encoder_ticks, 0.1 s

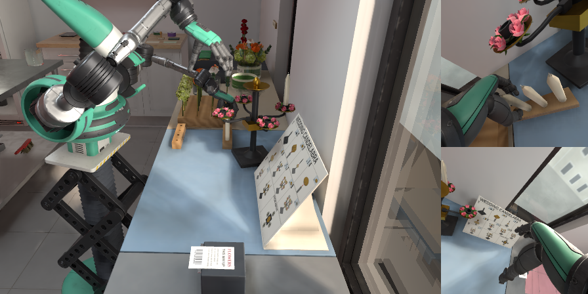R joints 126 28 -75 94 -94 103 -115, 452 -40 469, -1 0 -100, 100 0 -1, 96, tips 15 -12 123, 21 106 124, 4 106 125, -13 107 122, -28 104 102. L joints 90 106 -98 125 50 -53 58, 401 464 108, 5 2 -100, -91 -41 -5, 31, tips 15 -23 124, 24 -70 125, 6 -69 125, -10 -40 66, -22 -39 60. Torso joints 292. Base. Camera 718 -1024 743, -20 86 -46, 97 23 1
3478,2365,1196,3115,979,3219,737,96,15,-12,123,21,106,124,4,106,125,-13,107,122,-28,104,102,3073,3260,927,3472,2619,1449,2706,31,15,-23,124,24,-70,125,6,-69,125,-10,-40,66,-22,-39,60,292,0,0,2048

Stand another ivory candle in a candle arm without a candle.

3478,2365,1196,3115,979,3219,737,96,15,-12,123,21,106,124,4,106,125,-13,107,122,-28,104,102,3073,3260,928,3472,2620,1449,2706,11,15,-34,125,24,-59,126,6,-58,125,-10,-40,66,-21,-39,59,292,0,0,2048
